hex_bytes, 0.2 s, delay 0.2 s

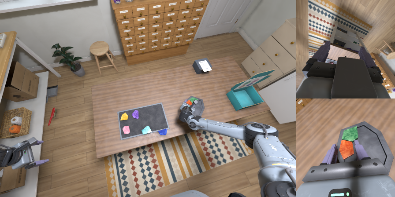R 326 862 342, 42 63 66, 84 0 -54, 54. L -552 663 -9, 3 99 11, -52 -8 85, 94. Head -13 66. Camera 1758, 0 91 41, 100 0 0

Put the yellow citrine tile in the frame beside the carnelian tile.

8158007EF8008008007B0800800800800800800000800800
